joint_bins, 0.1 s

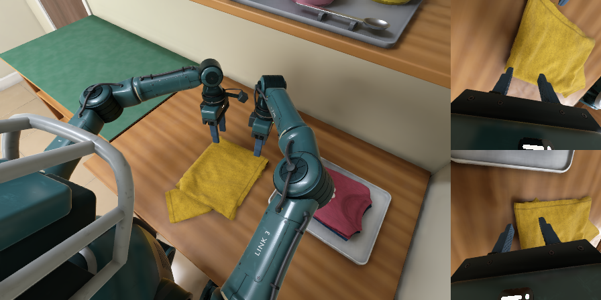R joints 110 6 -123 51 -50 93 118, 553 -95 887, -21 -5 -98, -97 -13 21, 52. L joints 97 16 -87 65 106 -95 -28, 529 41 900, -14 -17 -98, -97 -17 17, 52. Torso joints 252. Base. Camera 105 -229 1492, 51 30 -81, 49 -87 -1

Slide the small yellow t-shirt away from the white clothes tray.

130 131 130 131 127 127 121 122 132 129 127 137 126 128 144 119 128 128 128 128
